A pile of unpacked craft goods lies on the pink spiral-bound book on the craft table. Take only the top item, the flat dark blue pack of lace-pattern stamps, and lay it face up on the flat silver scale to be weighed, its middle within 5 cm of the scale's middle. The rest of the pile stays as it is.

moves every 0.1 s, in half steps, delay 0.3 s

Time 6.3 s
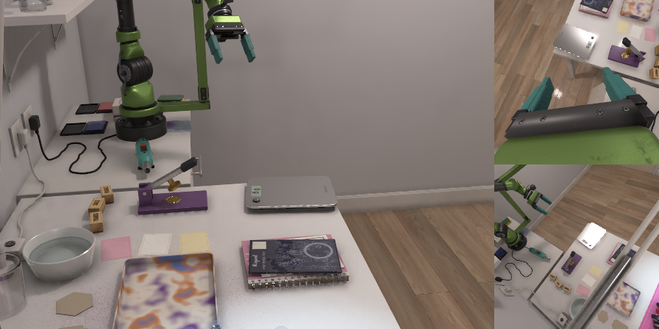C524 R487591637530573438416489447094e400533702

hold
R502500499
R504498493498500501500
R509498481
R514496469496498501500
R518494457492498502500
R523494443491500505500
R527494429489500505500
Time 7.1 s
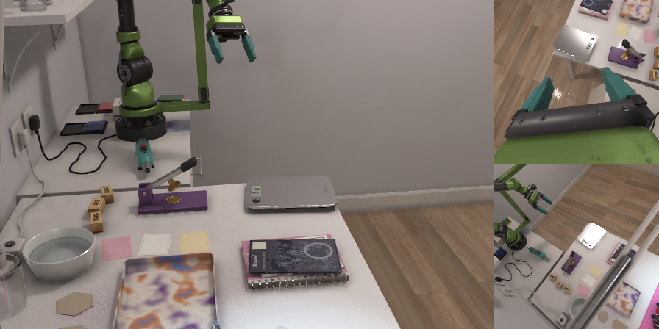C524 R488590635529573438416488447094e401533701

R528494419485498507500
R528498406483498507500
R527502396482498510500
R524506386481498512500
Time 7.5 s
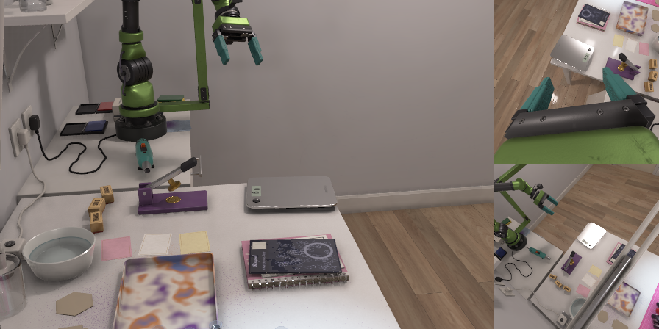C524 R493589623528570434417482447094e409533695

R522510377479498515500
R518516371477496515500
R510524366476496518500
R504530365475496522500
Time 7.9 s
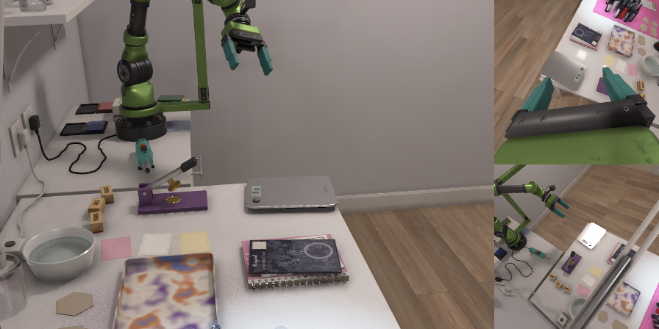C524 R499590601523562426420469449094e421536683

R498536367475496526500
R493542371475494526500
R488548376475492528500e540572430
R485552386476492532500e532578432
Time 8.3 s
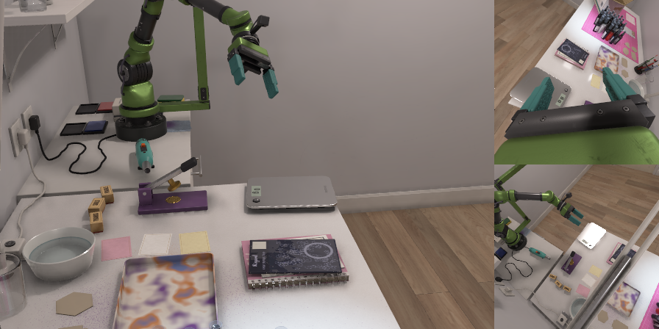C524 R502595572517552416427450454094e434545668

R481556395477492534500e529582437
R480560404479492534500e523584445
R481562416481490533500e516584449
R480562427481490533500e510582455
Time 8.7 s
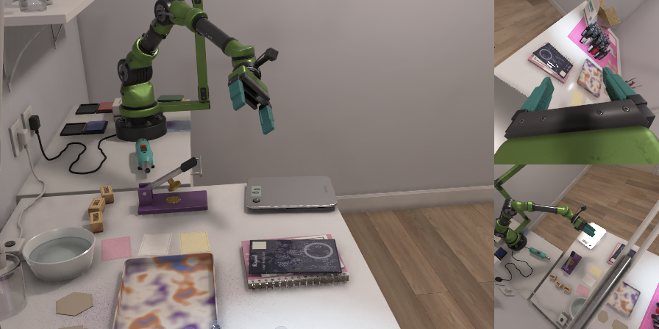C524 R499605545511540409443428462094e443561653

R482562439484488532500
R483562449486490531500
R485558458488490529500
R486554467489490526500
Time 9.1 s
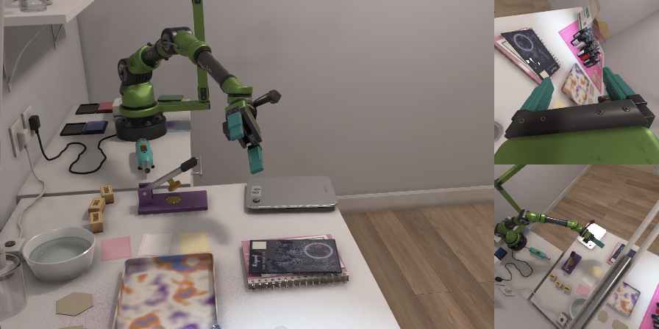C524 R495618526508528404466411471094e447579642

R488548474492492523500
R492542481493492519500
R494534487496494514500
R495526491497496511500
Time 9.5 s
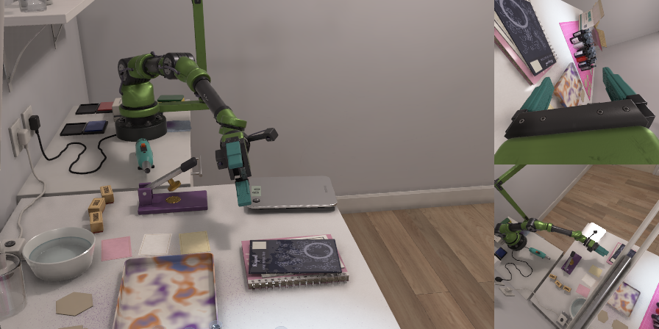C524 R491631517510522403488403477094e447595636

R496516495498496507500
R497508497
hold
hold
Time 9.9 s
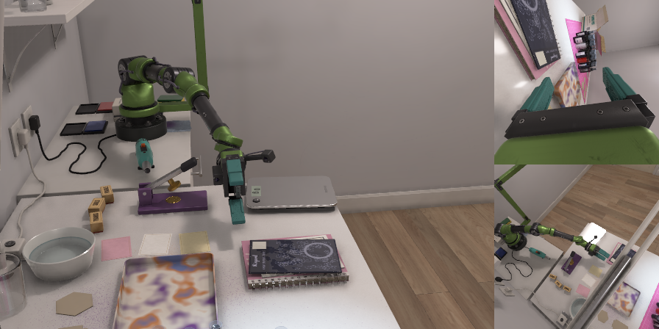C524 R490639514512519403501402480094e446604634

hold
R504514493494494500500
R506528486489488499500
R506534486491484498500
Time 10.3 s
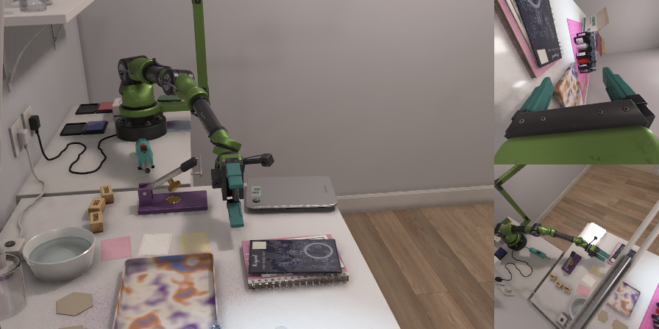C524 R489640513513519403502402481094e446605634

R507526488491486498500
R505524494494490500500
R502522499
R501518502
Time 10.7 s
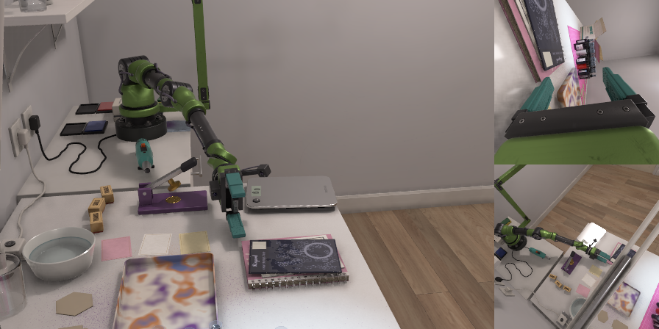C524 R491645511522513403503401487094e444613633

R497518505502502501500
R494516508506504500500
R491518513509508502500
R488516516511510503500e512458505
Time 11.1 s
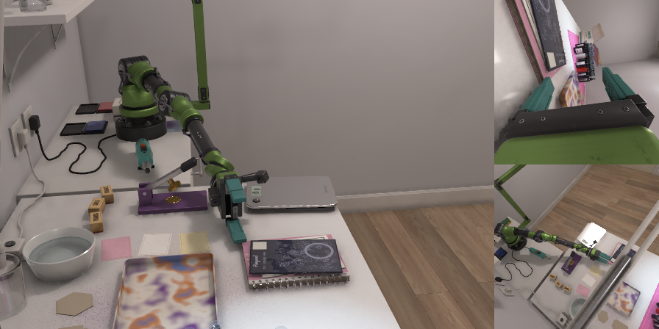C524 R491647510524510403502400490093e442619632

R487516519514512504500
R487516519514512504500
R488514516512510505500
R491502511
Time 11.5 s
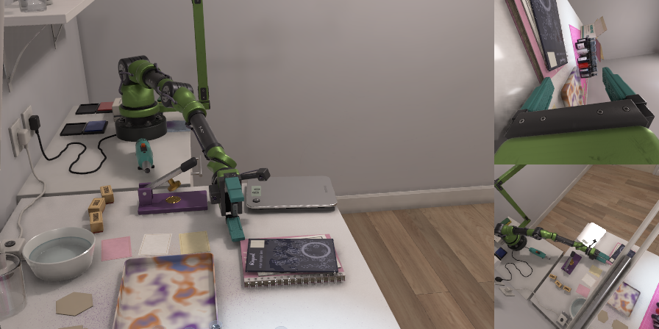C524 R489647512519514403502401486093e445613633

R498488507
R508480500500496500500
R520476490493490498500
R525488484489486499500
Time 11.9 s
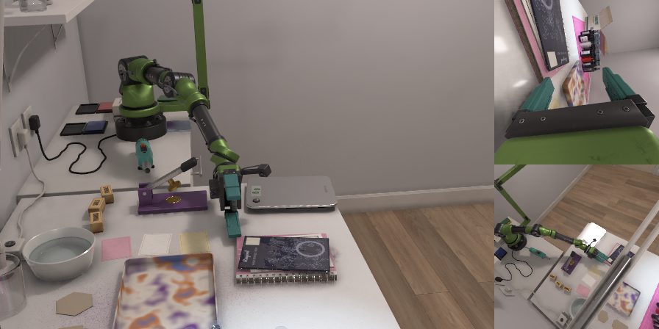C524 R488647515513519403503402481094e446606634

R525502486487486498500
R519510492491490498500
R510514499496494499500
hold
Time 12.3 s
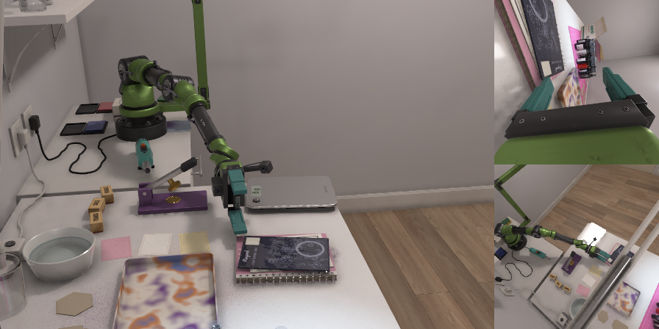C524 R492643512521514403503401486094e446609633

R499506502
R494506508504500501500
R492506515509500503500
R487506520514502504500
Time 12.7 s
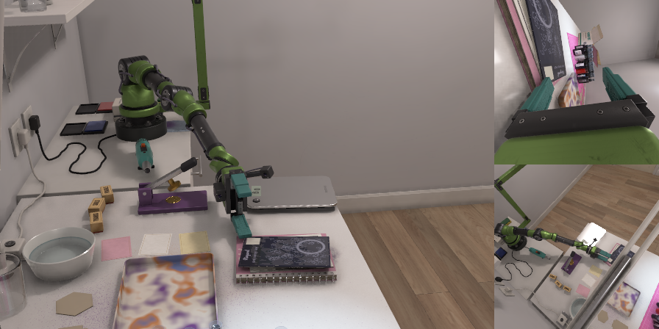C524 R494645512524510404502401490094e444616633

R485504525516504504500
R483504526516504504500
R487502525516502504500
R491494513509502502500
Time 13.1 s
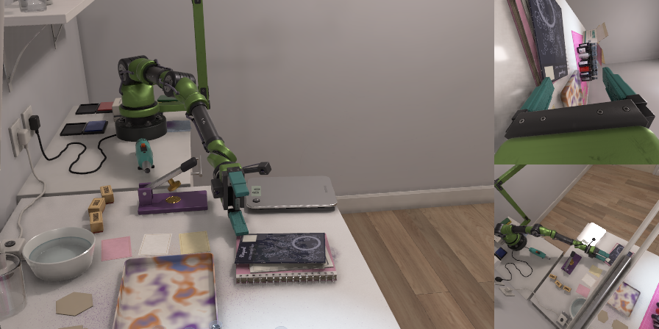C524 R492645515523517404504402483094e447606634

R498486507
R499490517
R501492531
R502496529
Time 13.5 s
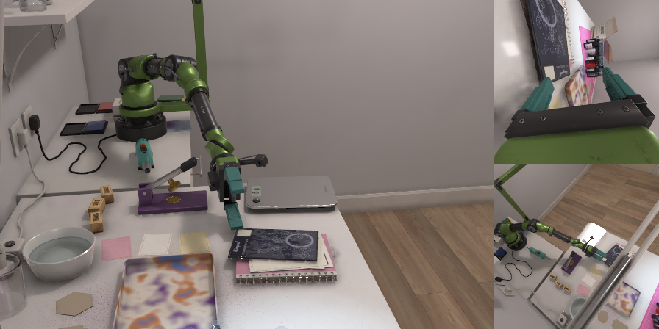C524 R489645519521526406505403475094e448596637

R500500515
hold
R501502502
hold
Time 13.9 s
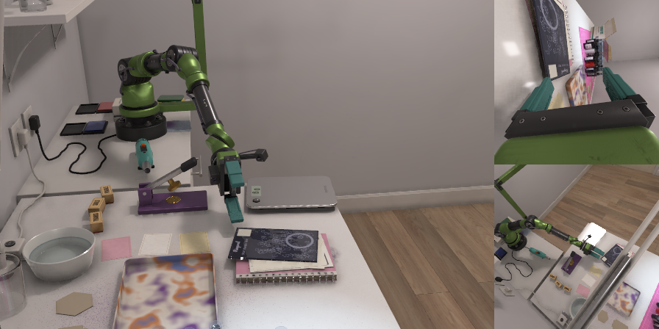C524 R489644525521525406505403475094e449589639

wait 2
R503512497
R505524494
R503528491
R502522487
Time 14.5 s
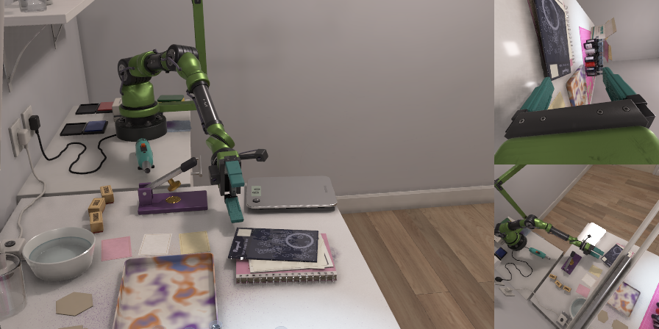C524 R490644525521525406505403475094e449589640

R505514474e491540484
R507506462e485552479
R509502466
R512500476498496501500
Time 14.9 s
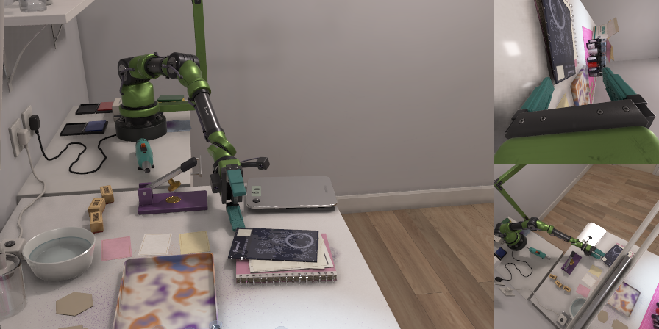C524 R490649523521525406505403475094e450595638

R512500478496494499500
R513500480493492498500
R512500484495492497500
R509500489496494499500
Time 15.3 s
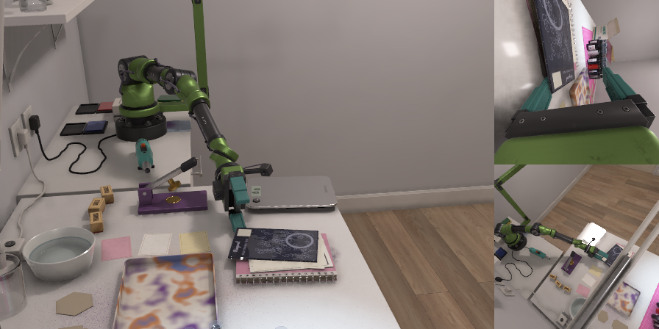C524 R492650516522525406506403476094e447606634

R507502502
R499500511
R497498511e518470511
R498498507e513482509
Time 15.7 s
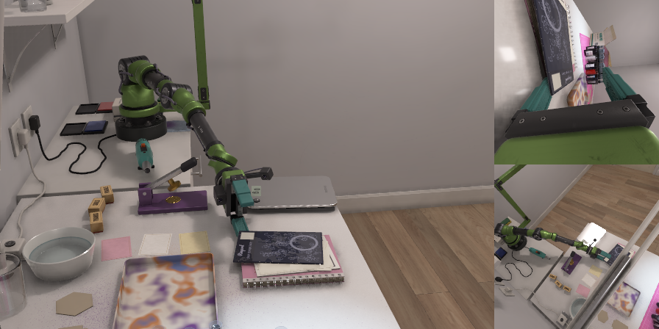C524 R495650513527521406506402479094e444615632

Re505492503
hold
hold
R500500500500500500460
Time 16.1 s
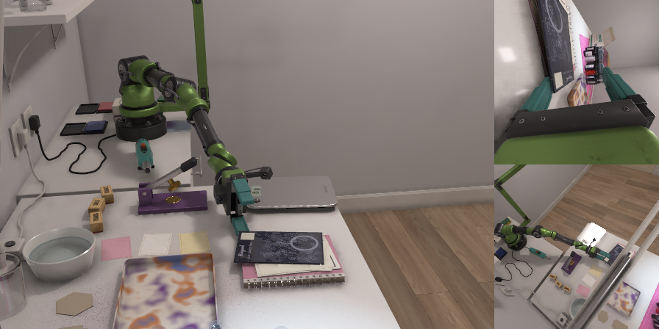C524 R494650515527521406506402480094e447610634

R500500500500500500460
R500500500500500500460
hold
R500500500500500500460
R500500500500500500460
R500500500500500500460
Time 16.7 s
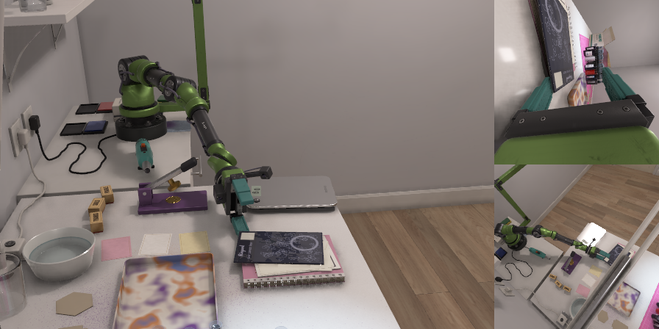C524 R494650515527521406506402480086e447610634

R500500500500500500460
R500500500500500500472
hold
hold
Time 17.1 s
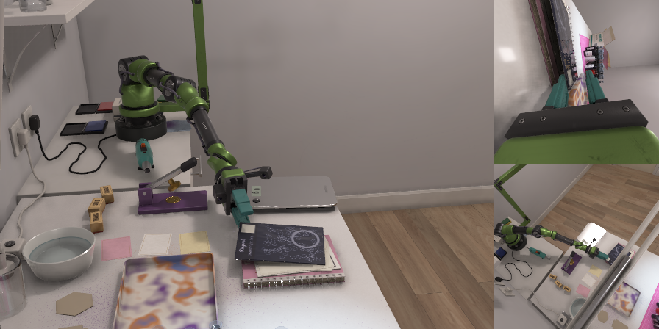C524 R494650515527521406506402480028e447610634

hold
R500498500
R499488502502500499500
R498478509504502501500
R502466522509506502500
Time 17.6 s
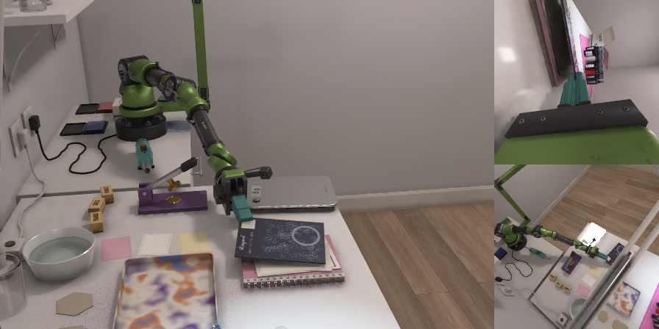C524 R494650515527521406506402480002e447610634

R504460534513506502500
R507464544513504502500
R507474546511504503500
R506486536507504502500
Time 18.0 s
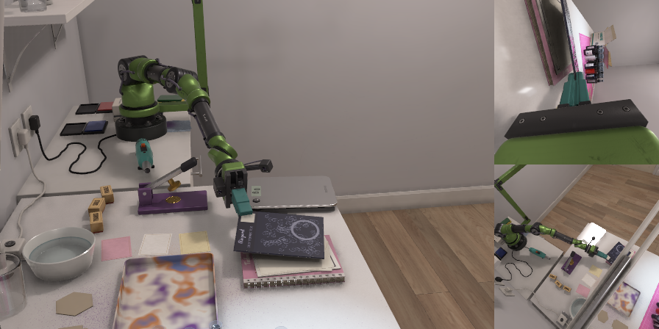C524 R494646517525525406506403476002e449602636

R502492522504502501500
hold
hold
hold
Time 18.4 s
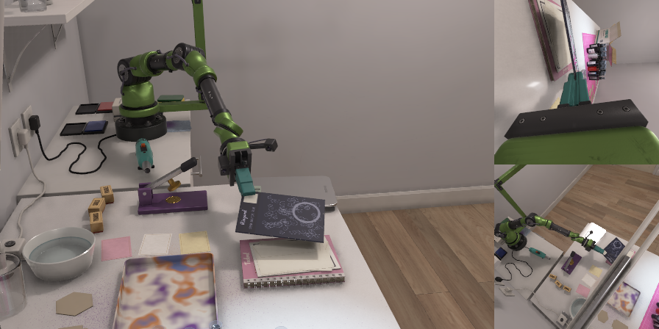C524 R496640526522533408507405468002e453589643

hold
R504496520498498501500
R509492543498496501500
R516490568500492500500
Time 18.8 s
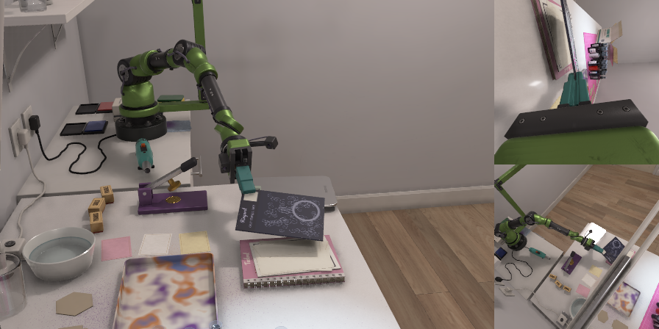C524 R496640527522534408508406467002e454588644

R517492585502490499500
R520492594500488500500
R518494595500490500500
R518500595500490500500
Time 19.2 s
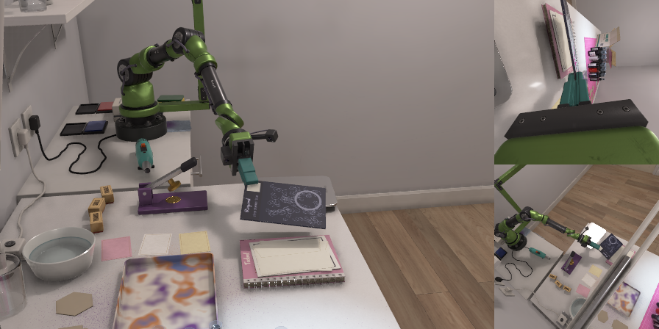C524 R498638538526533409509406468002e453579648

R518504595502490499500
R518510595502490499500
R516518589502492501500
R514530575503494503500
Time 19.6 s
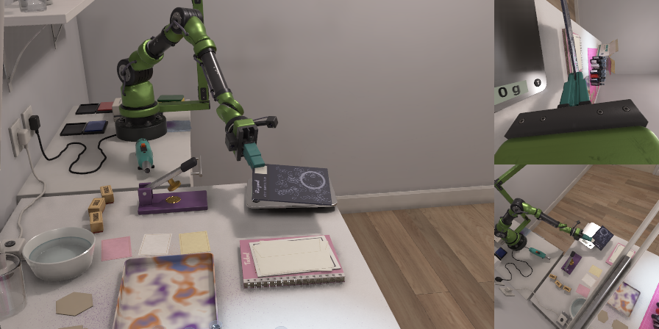C524 R502637559533533412512406469002e452566657

R509540558505496503500
R505546536507498502500
R500546521507500504500
R498546513508500506500
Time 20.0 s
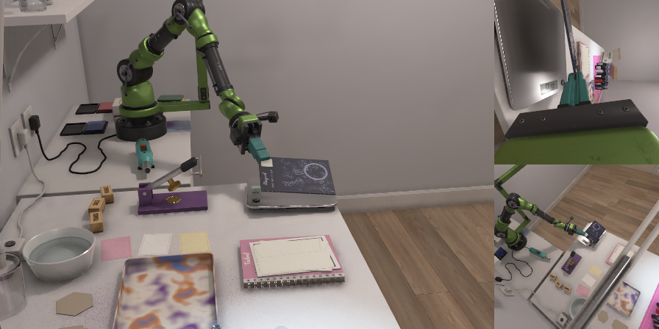C524 R505642577538536415515407468002e453561665

R497546511511498509500
R496540507512498511500
R497532505512498511517
hold
